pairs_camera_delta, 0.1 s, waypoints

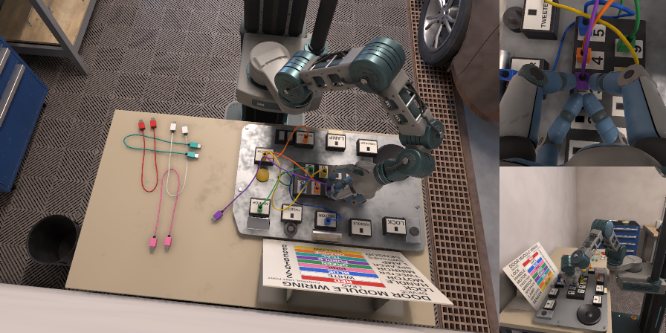R 263 70 1057, -58 30 76, 60 -48 64, 15, tips 0 -23 156, 22 0 155, 0 11 151, -11 0 151. Base. Camera 1074, 1 -38 -93

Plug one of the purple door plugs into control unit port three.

position x=+4 y=+0 z=-1 rotation rx=+0.4 ry=+9.5 rz=-4.3 grip=-15 thumb thumb_x=-1 thumb_y=+10 thumb_z=-4 index index_x=-15 index_y=-5 index_z=-8 middle middle_x=+0 middle_y=-3 middle_z=-2 ring ring_x=+3 ring_y=+0 ring_z=-1 | base forward=+0 left=+0 turn_left=+0.0
